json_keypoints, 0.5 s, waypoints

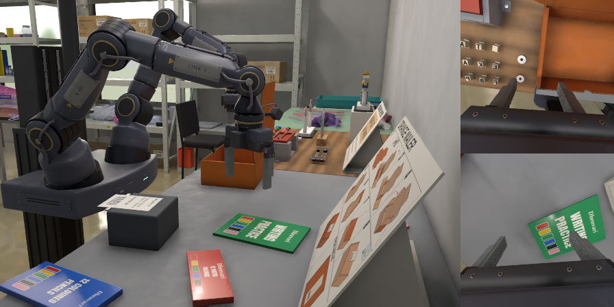R 605 -200 923, -1 1 -100, 88 -48 -1, 110. L 429 256 957, 0 0 -100, 5 -100 0, 70. Base. Camera 837 -1050 1195, -30 92 -24, 95 31 1
{"right": {"points": [605.8, -200.6, 1043.3, 547.8, -169.0, 923.9, 662.0, -230.8, 922.7]}, "left": {"points": [428.4, 255.6, 1076.6, 430.8, 211.0, 956.5, 426.6, 301.0, 956.7]}, "base": [0.0, 0.0, 0.000]}

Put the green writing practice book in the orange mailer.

{"right": {"points": [658.0, -261.9, 1031.9, 593.8, -251.1, 912.0, 721.8, -272.8, 911.8]}, "left": {"points": [428.8, 255.4, 1076.5, 431.1, 210.7, 956.3, 426.9, 300.8, 956.6]}}
